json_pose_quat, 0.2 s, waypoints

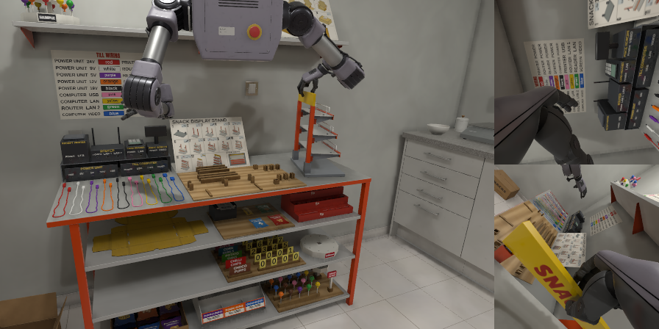R 519 -433 418, 40 2 -92, 3 100 3, 25, tips 15 27 124, 22 67 125, 5 67 125, -11 40 66, -27 38 59. L 235 435 354, 5 86 -51, -98 -6 -21, 96, tips 15 12 123, 26 -105 124, 5 -106 125, -16 -106 122, -40 -102 103. Base. Camera -1177 113 555, 95 -13 -29, -13 -99 2
{"right": {"position": [0.519, -0.433, 0.418], "rotation": [0.205, 0.017, 0.979, 0.011], "gripper": 0.025, "thumb": [0.015, 0.027, 0.124], "index": [0.022, 0.067, 0.125], "middle": [0.005, 0.067, 0.125], "ring": [-0.011, 0.040, 0.066], "little": [-0.027, 0.038, 0.059]}, "left": {"position": [0.235, 0.435, 0.354], "rotation": [0.399, -0.669, 0.555, 0.290], "gripper": 0.096, "thumb": [0.015, 0.012, 0.123], "index": [0.026, -0.105, 0.124], "middle": [0.005, -0.106, 0.125], "ring": [-0.016, -0.106, 0.122], "little": [-0.040, -0.102, 0.103]}, "base": [0.000, 0.000, 0.000]}

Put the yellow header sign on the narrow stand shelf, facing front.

{"right": {"position": [0.520, -0.444, 0.463], "rotation": [0.207, 0.013, 0.978, 0.008], "thumb": [0.014, 0.026, 0.124], "index": [0.022, 0.068, 0.125], "ring": [-0.012, 0.040, 0.065]}, "left": {"rotation": [0.398, -0.670, 0.557, 0.288]}, "base": [0.000, 0.001, 0.000]}
